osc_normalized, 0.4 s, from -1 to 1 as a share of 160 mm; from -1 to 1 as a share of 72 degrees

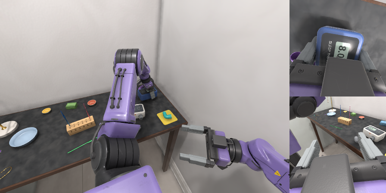R 293 240 205, -78 61 -12, 61 79 10, 94. L 389 727 39, 27 0 -96, 2 -100 1, 84. Camera 83 81 586, 29 72 -63, 93 -38 0

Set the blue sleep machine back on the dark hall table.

[0.001, 0.002, 0.003, 0.000, 0.000, 0.000, -1.00, 0.002, -0.001, -0.083, 0.002, 0.000, -0.003, -0.58]
